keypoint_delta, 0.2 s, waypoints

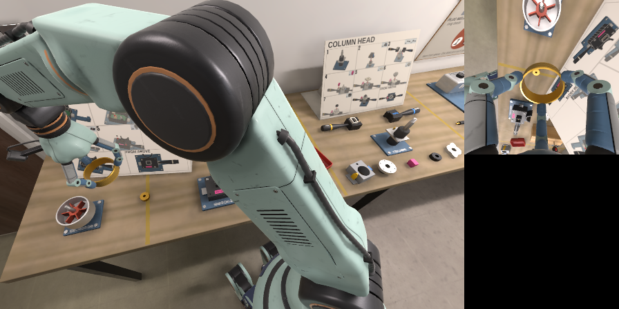R -338 430 268, 1 100 0, 3 0 100, 71, tips 0 -43 147, 38 22 146, -37 21 146. Base. Head -33 54. Camera 1466, 0 81 59, 100 0 0

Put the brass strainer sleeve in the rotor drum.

R444519477506499514491499485t500511498i485492497m514493497 B500500500 E501500
